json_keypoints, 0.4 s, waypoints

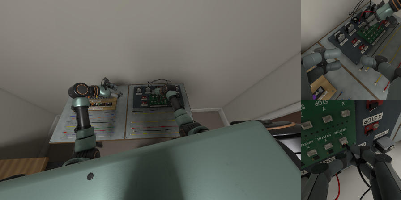R 602 -156 68, 47 32 -82, 20 87 45, 0, tips 0 -5 147, 12 6 148, -12 2 148. L 551 102 268, 37 -64 -67, -87 -50 0, 30, tips 0 24 130, 12 -23 131, -12 -23 130. Base. Camera 119 -15 812, 50 -11 -86, -22 -98 0
{"right": {"points": [545.8, -194.6, 167.0, 600.3, -164.8, 63.9, 604.3, -147.4, 72.9], "thumb": [0.0, -4.7, 146.7], "index": [11.5, 6.3, 147.7], "middle": [-11.5, 2.1, 147.6]}, "left": {"points": [506.5, 179.4, 348.1, 529.8, 89.7, 268.0, 572.9, 114.7, 268.0], "thumb": [0.0, 24.0, 129.8], "index": [11.5, -22.8, 130.7], "middle": [-11.5, -22.9, 130.4]}, "base": [0.0, 0.0, 0.000]}

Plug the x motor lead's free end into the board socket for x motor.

{"right": {"points": [545.4, -193.9, 168.8, 600.0, -164.2, 65.6, 604.0, -146.6, 74.8], "thumb": [0.0, 4.1, 142.8], "index": [11.5, -0.2, 145.3], "middle": [-11.5, -4.6, 144.7]}, "left": {"points": [506.6, 179.2, 348.3, 529.9, 89.5, 268.2, 573.0, 114.5, 268.2], "thumb": [0.0, 23.8, 130.3], "index": [11.5, -22.8, 131.1], "middle": [-11.5, -23.3, 130.5]}, "base": [0.0, -0.1, 0.000]}
